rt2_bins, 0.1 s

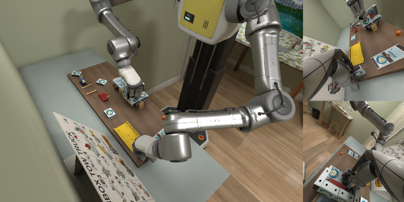R 519 35 960, 1 4 -100, 4 100 4, 1, tips 16 38 134, 18 62 136, 7 48 68, -11 47 60. L 642 272 892, 0 -4 -100, -26 97 -4, 12, tips 16 -30 122, 18 -71 123, 7 -47 81, -11 -43 71. Base. Camera 879 525 1535, -49 -51 -70, -77 64 7

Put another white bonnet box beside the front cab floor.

0 128 128 128 128 128 128 251 128 126 128 128 130 128 128 128 128 128 128 128 128 128 128 128 128 128 242 128 127 128 128 128 128 128 128 128 128 128 128 128 128 128
